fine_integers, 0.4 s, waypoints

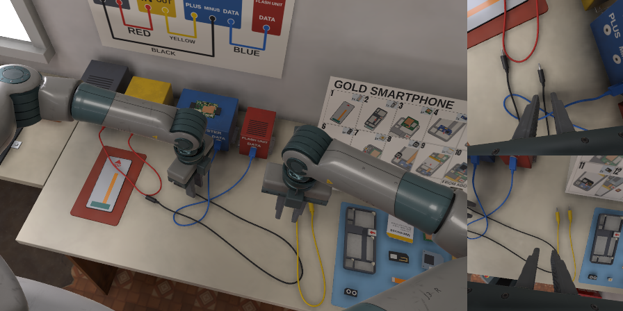R 466 -283 135, 0 0 -100, 0 -100 0, 25. L 532 -44 31, 0 0 -100, 96 -27 0, 25. Base. Camera 62 -233 985, 52 10 -85, 23 -97 2
46582,-28272,13524,-31394,-41,68,2487,53215,-4358,3111,-25015,-18972,-63,2472,0,0,0

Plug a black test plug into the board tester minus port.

46558,-28261,13545,-31393,-41,62,2487,49313,-1936,7332,-23415,-20909,-71,2472,19,-2,-1
